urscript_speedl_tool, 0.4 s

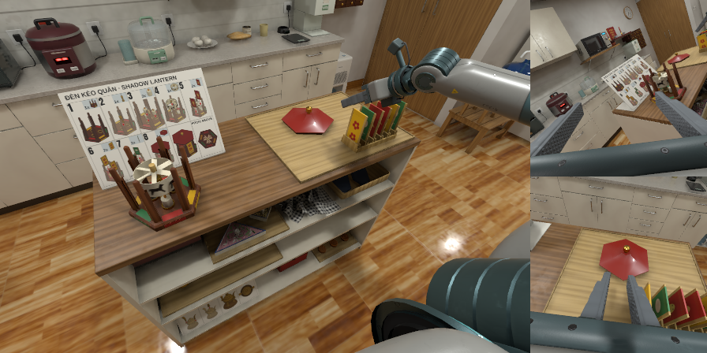R 266 366 702, -36 63 69, 89 1 46, 30. L -611 290 64, 24 7 97, 92 32 -25, 128. Base. Head -28 45. Camera 583, 0 70 71, 100 0 0

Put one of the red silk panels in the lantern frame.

speedl(in_tool([-0.022, 0.231, 0.003, 0.00, 0.03, -0.01]), a=5) # right
rq_move(196) # right
speedl(in_tool([0.000, 0.000, 0.000, 0.00, 0.00, 0.00]), a=5) # left
rq_move(0) # left
set_base([0.000, 0.000, 0.000])
set_head([0.00, 0.00])
